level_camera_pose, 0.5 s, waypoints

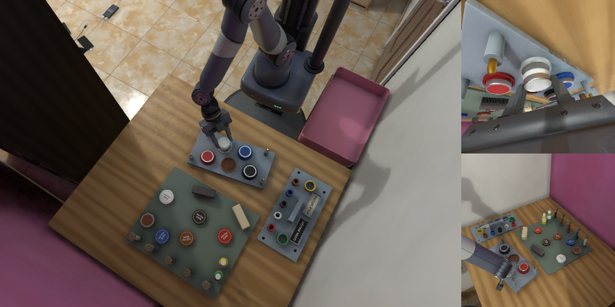R -18 1055 436, 31 83 -46, 83 0 56, 48. Base. Camera 1116, 1 94 34, 100 -1 0
R496764359531583454583500556048 B500500500

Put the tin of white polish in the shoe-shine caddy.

R496769359531583453583501556038
